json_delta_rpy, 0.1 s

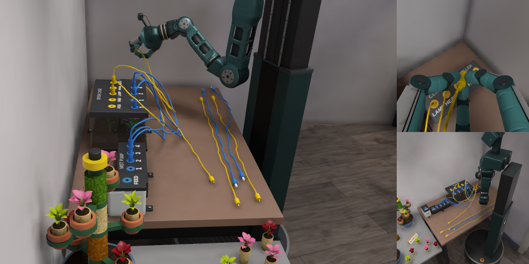R 331 -373 1013, 31 -71 -63, -95 -18 -27, 8, tips 0 -13 151, 10 6 150, -10 6 150. Base. Camera 954 1228 1529, -46 -77 -45, -88 47 8

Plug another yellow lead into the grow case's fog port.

{"arm": {"position": {"x": 14.3, "y": 17.9, "z": 7.0}, "rotation": {"roll": 3.2, "pitch": 0.2, "yaw": 2.6}, "grip": 0.14}}
